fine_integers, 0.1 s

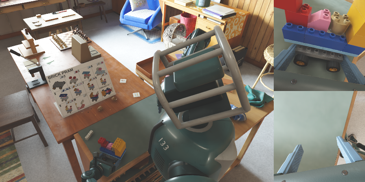R 64 -467 122, 1 0 -100, -87 50 -1, 74. L 368 -193 39, -31 -84 -44, -94 34 1, 95. Base. Camera 169 450 1055, 6 -77 -64, -100 -7 -1
6442,-46731,12172,-15673,27130,-52,7413,36784,-19278,3884,12137,-17243,7503,9478,0,0,0

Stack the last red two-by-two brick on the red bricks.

1130,-48437,10096,-12325,28842,-53,7413,36830,-19161,3599,12193,-17289,7466,8300,-4,2,0
